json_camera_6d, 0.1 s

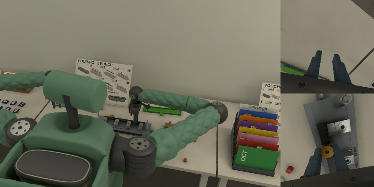R -27 167 1856, -1 81 58, -22 57 -79, 25. L -517 78 1798, -1 81 59, -99 7 -11, 26. Base. Camera 1296, 2 -81 -59
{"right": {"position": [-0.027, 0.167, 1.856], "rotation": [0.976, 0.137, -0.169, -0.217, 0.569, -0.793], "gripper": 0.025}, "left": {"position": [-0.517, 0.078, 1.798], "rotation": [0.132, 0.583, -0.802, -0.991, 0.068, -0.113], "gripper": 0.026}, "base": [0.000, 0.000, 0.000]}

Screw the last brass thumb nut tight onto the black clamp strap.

{"right": {"position": [-0.028, 0.168, 1.856], "rotation": [0.996, 0.061, -0.063, -0.087, 0.582, -0.809], "gripper": 0.000}, "left": {"position": [-0.517, 0.078, 1.798], "rotation": [0.132, 0.582, -0.802, -0.991, 0.068, -0.113], "gripper": 0.026}, "base": [0.000, 0.000, 0.000]}
